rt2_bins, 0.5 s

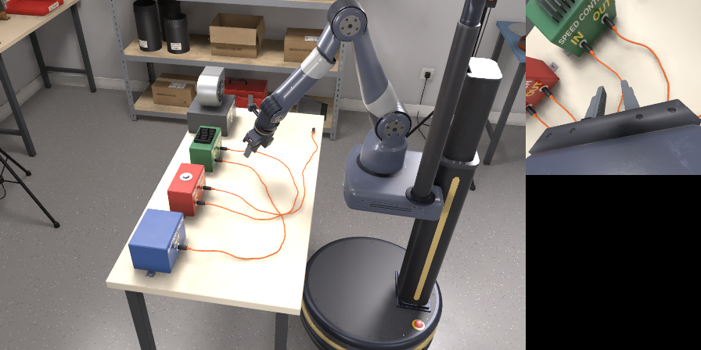R 503 46 898, 38 -19 -90, -45 -89 0, 30. Camera 205 1328 1824, 15 -77 -62, -98 -20 1

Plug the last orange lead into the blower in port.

0 77 44 130 128 129 59 186
